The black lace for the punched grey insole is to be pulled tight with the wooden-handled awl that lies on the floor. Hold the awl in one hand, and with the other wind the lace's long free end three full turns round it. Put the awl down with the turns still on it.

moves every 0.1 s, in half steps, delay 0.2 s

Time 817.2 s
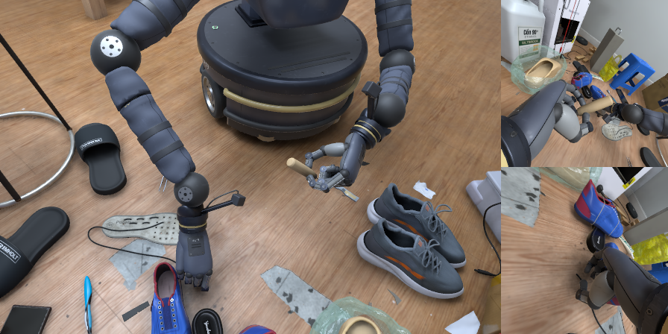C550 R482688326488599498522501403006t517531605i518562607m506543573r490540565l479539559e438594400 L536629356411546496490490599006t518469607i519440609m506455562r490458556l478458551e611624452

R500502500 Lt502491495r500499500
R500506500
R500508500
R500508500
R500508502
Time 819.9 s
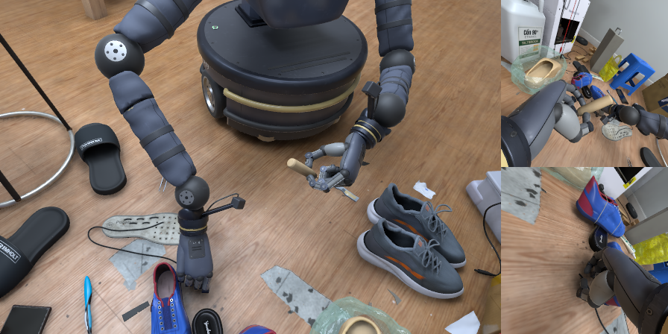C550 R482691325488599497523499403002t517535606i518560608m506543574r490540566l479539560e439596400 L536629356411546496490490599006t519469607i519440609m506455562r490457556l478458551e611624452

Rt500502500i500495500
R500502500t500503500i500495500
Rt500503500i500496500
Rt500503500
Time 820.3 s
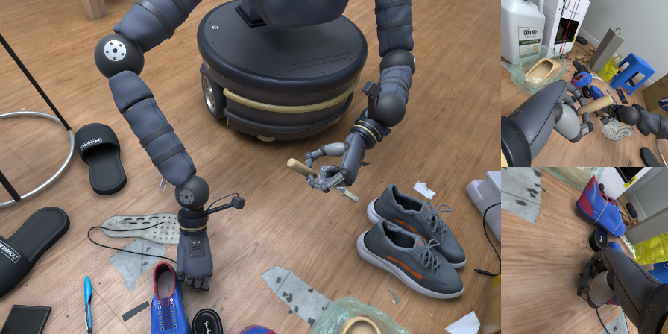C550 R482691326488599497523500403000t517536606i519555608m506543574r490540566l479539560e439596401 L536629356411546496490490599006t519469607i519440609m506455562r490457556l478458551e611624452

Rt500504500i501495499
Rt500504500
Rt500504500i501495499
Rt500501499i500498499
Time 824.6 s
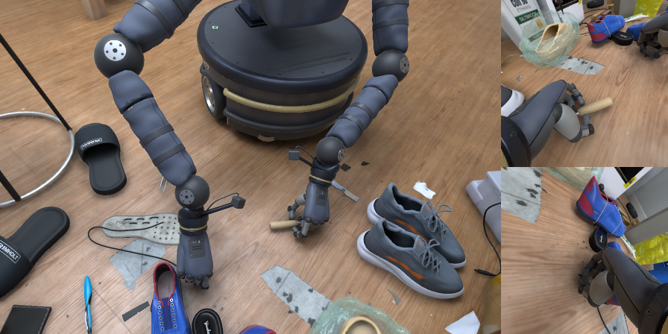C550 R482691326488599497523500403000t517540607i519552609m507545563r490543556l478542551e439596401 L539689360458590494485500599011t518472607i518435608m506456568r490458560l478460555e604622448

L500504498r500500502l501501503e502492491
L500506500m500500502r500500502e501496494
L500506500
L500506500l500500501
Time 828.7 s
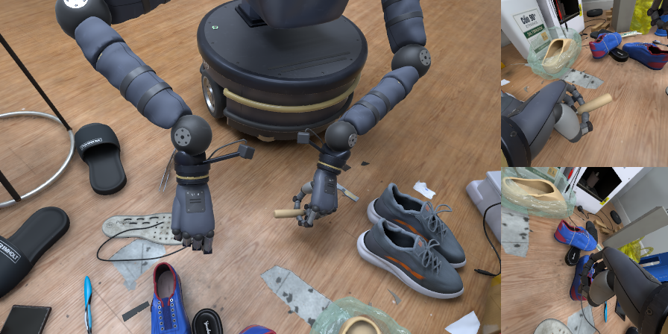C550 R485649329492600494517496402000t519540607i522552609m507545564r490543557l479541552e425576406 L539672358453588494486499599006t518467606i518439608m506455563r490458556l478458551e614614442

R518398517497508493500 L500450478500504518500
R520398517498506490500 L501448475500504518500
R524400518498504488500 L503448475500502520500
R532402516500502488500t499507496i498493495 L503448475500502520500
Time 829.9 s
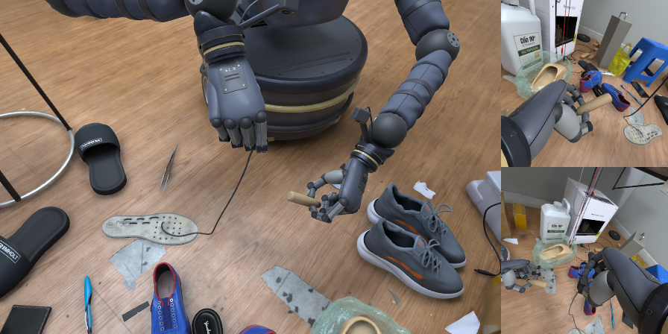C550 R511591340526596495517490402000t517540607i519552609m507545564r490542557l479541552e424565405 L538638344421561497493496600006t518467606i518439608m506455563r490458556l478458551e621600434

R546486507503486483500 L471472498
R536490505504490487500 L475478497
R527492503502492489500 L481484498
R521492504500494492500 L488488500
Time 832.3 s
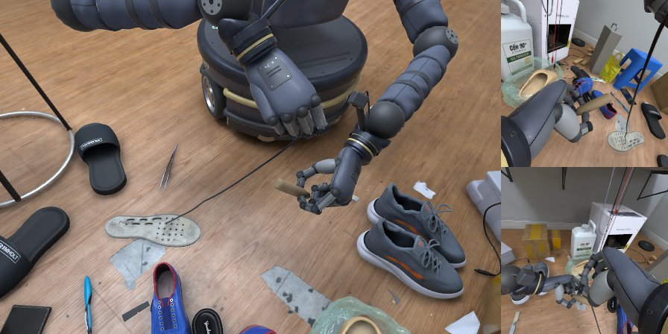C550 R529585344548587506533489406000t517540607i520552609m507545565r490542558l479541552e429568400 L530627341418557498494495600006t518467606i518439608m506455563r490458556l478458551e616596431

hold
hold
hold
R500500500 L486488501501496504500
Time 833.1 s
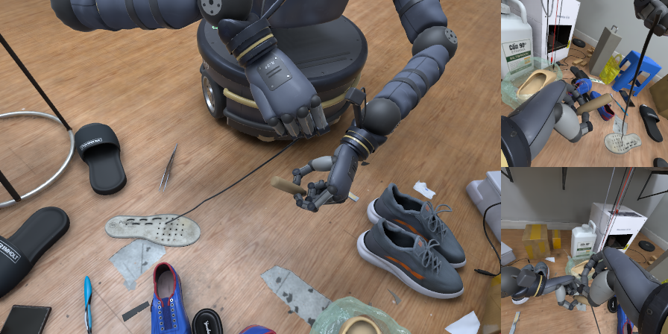C550 R529585344548587507534489406000t517540607i520552609m507545565r490542558l479541552e429568400 L526624342417555496492495600006t518467606i518439608m506455563r490458556l478458551e616596430

R499504494500490490500 L462466524e499464486
R497514462504490491500 L476482521e501480494
R492532430508488490500 L491502514e502500502
R482554418510488488500 L498512509500498502500e503512506
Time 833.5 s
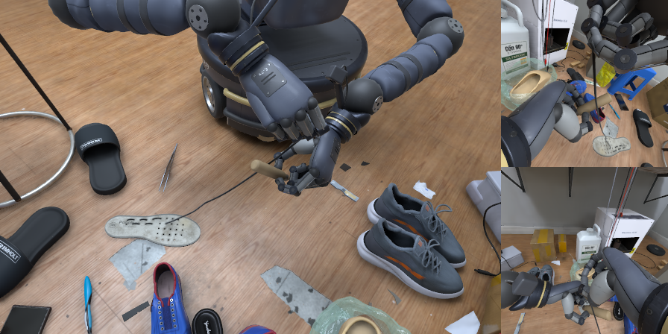C550 R529586343554584510539485409000t517540607i520552609m507545565r490542558l479541552e427569402 L517616345416554494488493599006t518467606i518439608m506455563r490458556l478458551e614588426

R470568420507490484500 L498514509
R457582435505492483500t501505497i501494496m500500499r500500499 L496514511
R446588452501494484500t501506497l500500499 L498514511
R438590473497496484500t501507496i501493495m500500498 L498512509
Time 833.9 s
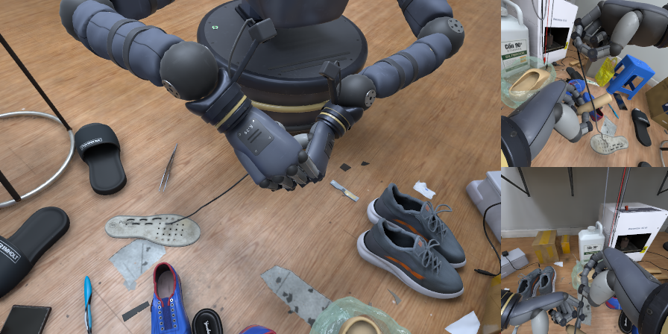C550 R526596328560577520546487412000t518540607i520552609m507545565r490542558l479541552e432575398 L515617347416553493487493599006t518467606i518439608m506455563r490458556l478458551e614590427

R431590493495498487500t500508496i500492495r500501499l500501499 L496512509t502491496i502511494
R427588514493500487500t500509495i499492494e473526540 L496514509
R429582532492502489500t499508496i498493495e467522549 L496514509
R430574548490502492500t498505497i496496497e461514559 L496512509
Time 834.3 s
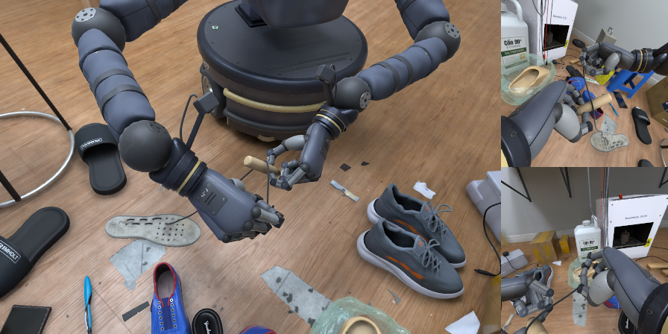C550 R513615321568570522547482414000t519540607i523551609m507545563r490542557l478541551e432585401 L515620349416553493487493599006t518467606i518439608m506455563r490458556l478458551e614593428

R435566562489502494500t498504497i495497497m500500501e459504561 L493512507
R444554570489500496500t498505497i496496497r500499501l500499501e459490559 L493514507500498500500
R454544576491498498500t501505497i500494496 L493512507
R464534576491498498500t502506497r499500500 L495512507t500489495i502511495
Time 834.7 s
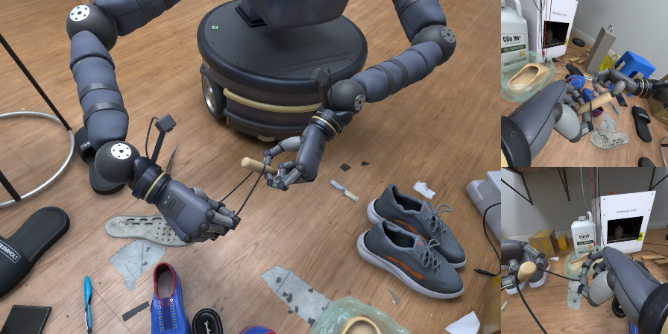C550 R498631330573566516544472414000t517540607i520551609m507545563r490543556l478542551e424587413 L513624351416553493487493599006t519468606i518439607m506455563r490458556l478458551e614595429

R476524574492498500500t502507496i502493495m500500499l500501499 L495510505
R484518572494498501500t502508496i502492495r500501499 L495508505
R488510576494496501500t502509495e480516573 L495508505
R495500587492494502500e483524589 L495510505
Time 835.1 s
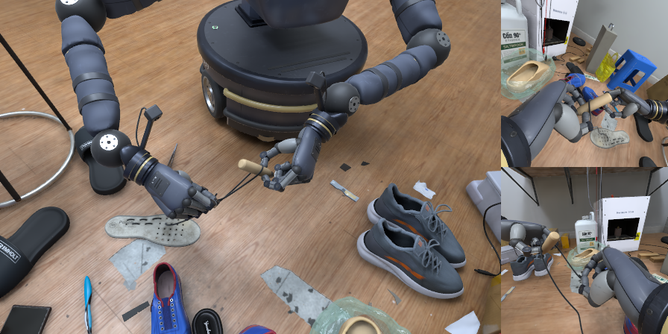C550 R490638346574566512544466417000t517540607i520551608m507545564r490543557l478541552e416584425 L512626352416553492487493599006t518468606i518439608m506455563r490458556l478458551e612598431

R500490596492494502500e487526602 L495512505
R515474599493492503500e492518604 L493512505
R531460596493492503500e498514596 L493514505
R546444581492490502500e504514575 L493514505
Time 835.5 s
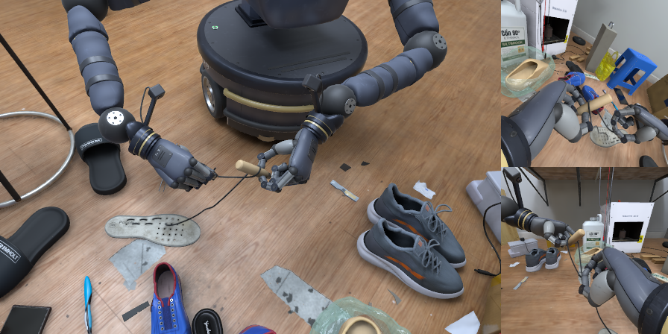C550 R489638364573568510547462420000t516540607i519551608m507545563r490543556l478542551e412588444 L511628353416553492487493599006t517468606i518439608m506455563r490458556l478458551e612600431

R559434562494490501500e507514546 L493514505
R572426535496490501500e505512505 L493512505
R577424507498490498500e503510465 L493512503500502500500
R575426477500492498500e499494421 L493512503
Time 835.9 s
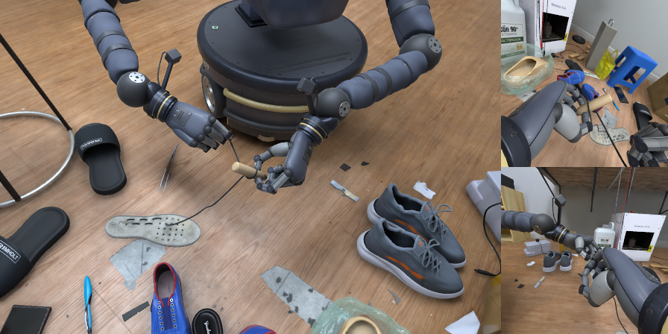C550 R498627381571570511552458426000t516540607i519551608m507545563r490543556l478542551e412590460 L509631355416553492487493599006t517468606i518439608m506455563r490458556l478458551e610602432

R570432452500494498500t502506497i501494496e497470389 L493512503
R560448433501494496500t502505497e502456377 L493510503
R546462422501496496500t502507497e512454384 L492508502
R529480421502498498500t502507496i502493495e516462405 L492508502
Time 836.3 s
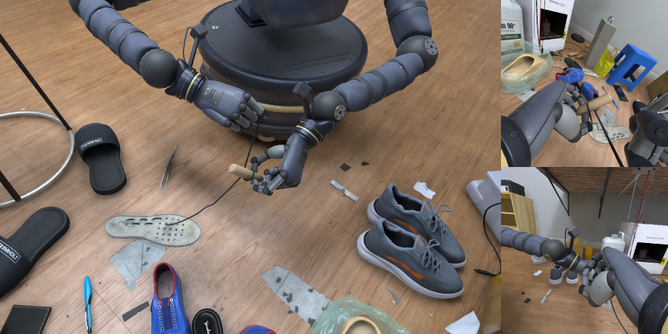C550 R514612378570570514557457430000t516540607i519551608m507545563r490543556l478542551e412588445 L508634355416553493488493599006t517468606i518439608m506455563r490458556l478458551e609604433

R514492426t502508496i502492495e521486431 L494508501500502500500
R507498429502502498500t502509495e527520452 L496506501
R501508424e537550458 L496506501
R494522407504500497500e550568454 L494508501500502498500
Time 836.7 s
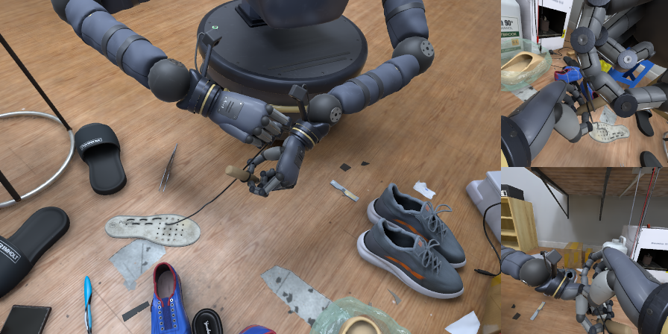C550 R521607362571568517558457431000t518540607i522551608m507545563r490543556l478542551e416581424 L506636356416553494488493599006t517468606i518439608m506455563r490458556l478458551e607604433

R482536400504500497500t502508496 L492510500
R469548404504500497500t502507496i502493495 L492508500
R457560417504500497500t502508496i502492495 L492508502502502500500
R446568431504502497500t502508495 L492508502
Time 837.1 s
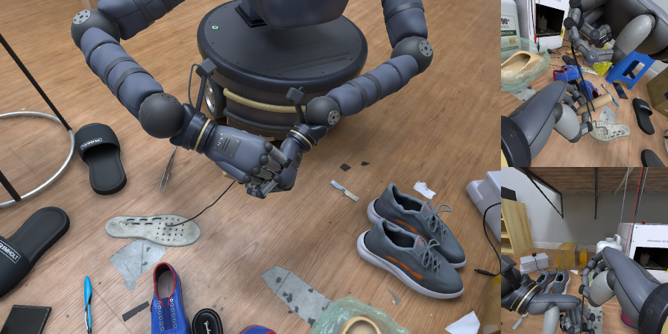C550 R521610346572567519557458430000t516540607i519551608m507545563r490543556l478542551e426594415 L505637356416554494489493599006t517468606i518439608m506455563r490458556l478458551e606604432

R437576447504502497500 L492508502
R430580465504502497500 L492510502500502500500
R425582482504500497500 L490508502
R422582499504500497500e516512497 L490508502500502500500
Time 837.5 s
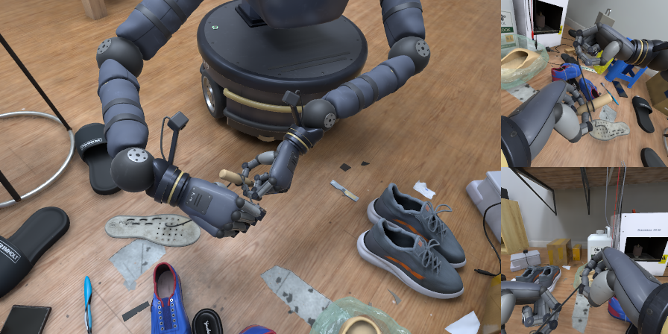C550 R509625328574564521556459428000t516540607i519551608m507545563r490543556l478542551e437604409 L503640356416554496490493599006t517468606i518439608m506455563r490458556l478458551e604604432

R422580517503500495500 L490508502
R424576537501502496500t502505497i501495496r500500499 L492508502500502500500
R429568553499502494500i501495497 L493508503
R434560568497500494500t502504498i501496497m500500501r500500501l501499501 L493508503502502500500
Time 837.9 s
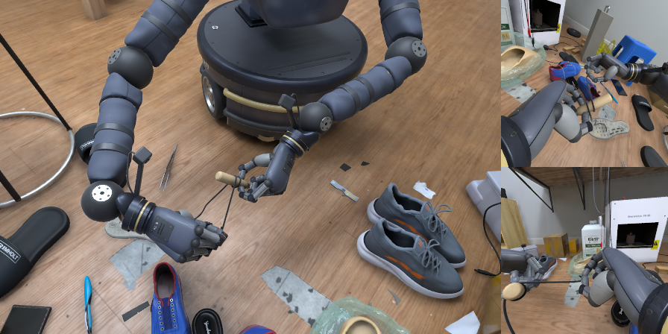C550 R493643328576561523555459427000t516540607i519551608m507545563r490543556l478542551e441608409 L501642356416554497492492599006t517468606i518439608m506455563r490458556l478458551e602604432

R442552581495500495500t502505498i501495497 L491508504
R451540593495502495500t501506497i501494496r500500501 L491508504502502500500
R463528603493502495500r500500499 L489508506
R474514609491500496500t502508496i502493495l500501499e471520612 L491508506500502502500
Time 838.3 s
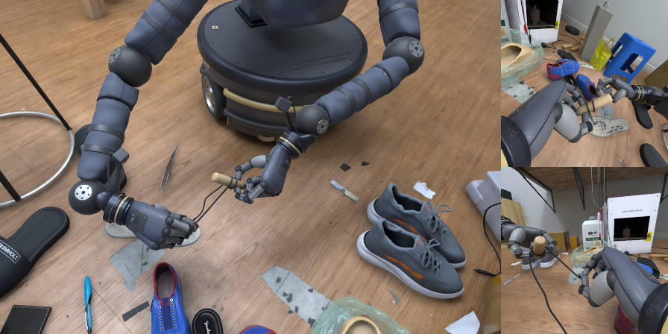C550 R479656342579558520552455428000t517540607i519551608m507545563r490543557l478541551e437612419 L499643357416554499493491599006t517468606i518439608m506455563r490458556l478458551e600604432

R487502613489500496500i502492495m500500499e479518620 L491508506502502502500
R500488612487502498500t502509495 L491508506502502502500
R515470609486502501500 L489506506502502502500
R530456602484500503500 L489508508502502502500
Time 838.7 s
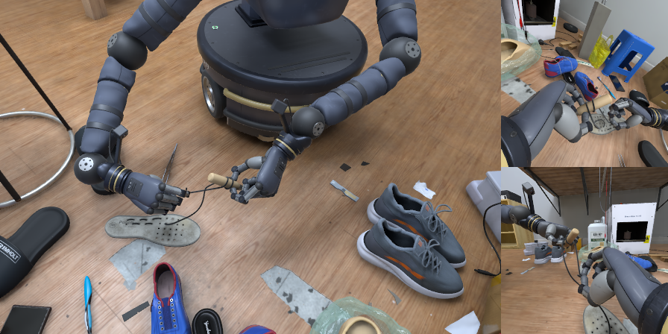C550 R473660364581557515549448430000t518540607i522551609m507545563r490543556l478542551e429616443 L497646358416554501494490599006t517468606i518439608m506455563r490458556l478458551e598605432

R542444590482500503500e491472608 L490506510502502502500
R555432573481498506500e495470591 L490508510502502502500
R565422552481498508500e510486573 L490508510503502504500
R571416531482496512500e511494547 L490506512503502504500
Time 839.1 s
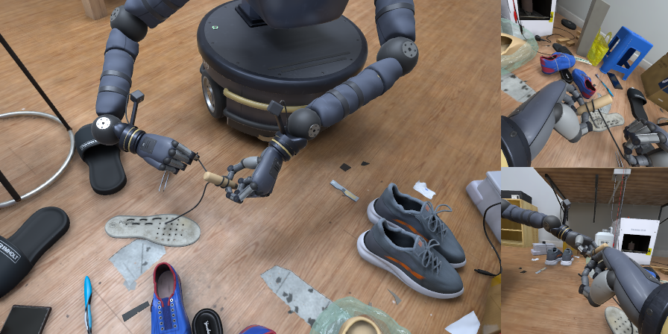C550 R478651386579560506550441436000t516540607i519551608m507545563r490543556l478542551e425611469 L495647360415553503496488599006t517468606i518439608m506455563r490458556l478458551e597605432

R574416504482494514500t502507496i502493495e493488505 L488506513505502503500
R573420476484492513500t502506496e474482458 L489504514505502503500
R566430452484492513500t501506497i500494496e466482419 L491502516505502503500
R556444432486490513500t499507496i497494496e467482392 L491502516505502505500
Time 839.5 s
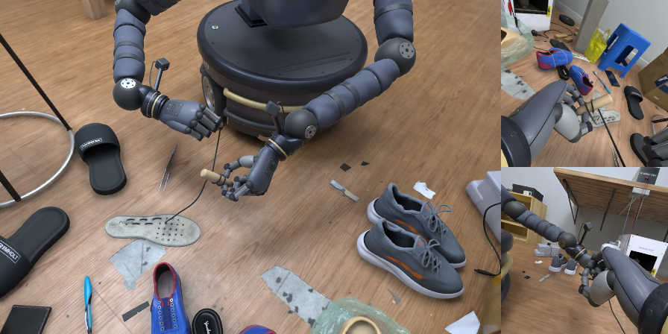C550 R490636393575567500556438445000t517540607i519551608m507545563r490543556l478542551e425607479 L493648363414551505498486599006t517468606i518439608m506455563r490458556l478458551e596606432

R541462429490490510500i497493495e475482391 L492502514
R523478440491494508500t502508495i501492494 L494500511503502504500
R511492461495498505500t502509495 L497500507
R503498483t502507496i502493495
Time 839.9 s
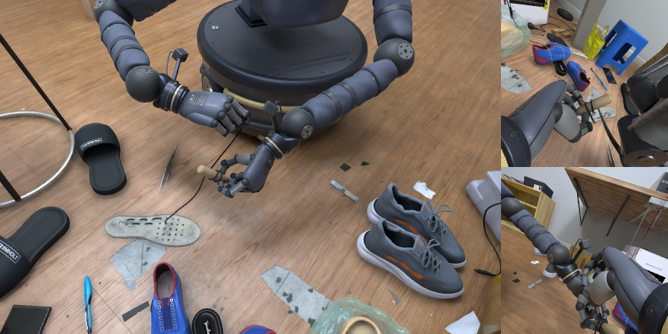C550 R504622380567574498566439457000t516540607i519551608m507545563r490543556l478542551e419603458 L490649366413548508500483599006t517468606i518439608m506455563r490458556l478458551e596607433

R501500496500500500500t502505497i501495497
R500500500t501504498m500500501
Ri498496497m500500502r500500501l501499501
hold
